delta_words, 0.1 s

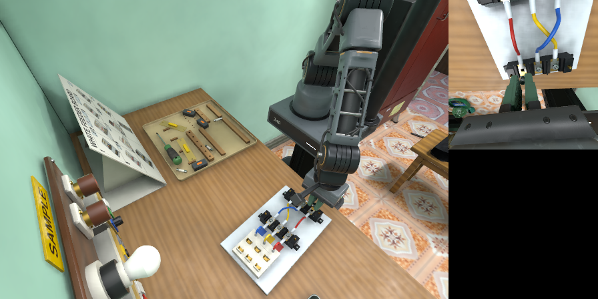R 262 609 384, 0 100 1, -67 0 74, 10. Base. Camera 1484, 0 72 70, 100 0 0

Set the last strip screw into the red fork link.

R down 2 tipaway 0 close 2 B500500500
